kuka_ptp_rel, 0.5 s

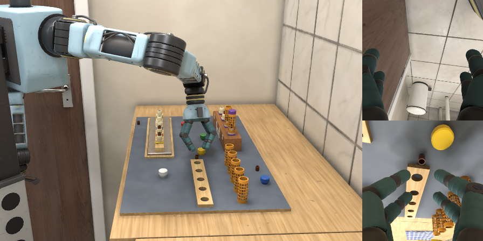R joints 79 77 -103 107 72 -86 68, 368 -436 965, -19 -28 -94, 83 -56 0, 31, tips 19 -24 131, 19 23 131, -19 23 131, -19 -24 131. L joints 23 31 -128 63 -156 38 -31, 73 337 586, -11 29 -95, -68 -72 -14, 112, tips 19 66 131, 19 -66 131, -19 -66 131, -19 66 131. Torso joints 827. Base. Camera -516 -1171 1463, 69 64 -34, 68 -74 0

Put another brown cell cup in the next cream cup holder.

R: PTP_REL {A1 -0.25, A2 -0.06, A3 0.00, A4 -0.32, A5 -0.08, A6 0.29, A7 -0.17}
R: GRIP(30.9)
